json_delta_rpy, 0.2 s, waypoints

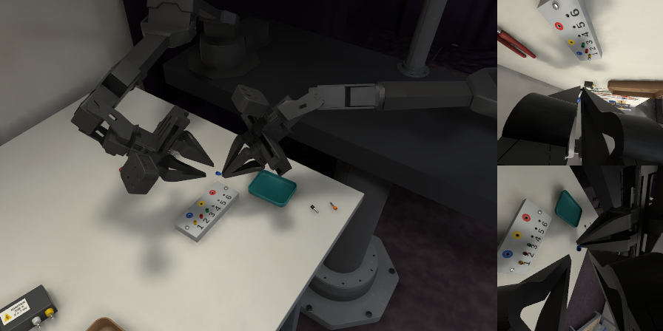R 509 -156 945, -50 60 -63, -53 37 77, 23. L 477 -132 925, 67 -46 -58, 58 81 3, 3. Camera 846 181 1433, -57 -41 -71, -58 82 -1

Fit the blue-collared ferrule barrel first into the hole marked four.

{"right": {"position": {"x": -0.8, "y": 0.1, "z": -3.3}, "rotation": {"roll": 0.0, "pitch": 0.2, "yaw": 0.0}, "grip": 0.31}, "left": {"position": {"x": 0.0, "y": 0.0, "z": 0.1}, "rotation": {"roll": 0.1, "pitch": 0.0, "yaw": -0.1}, "grip": 0.00}}
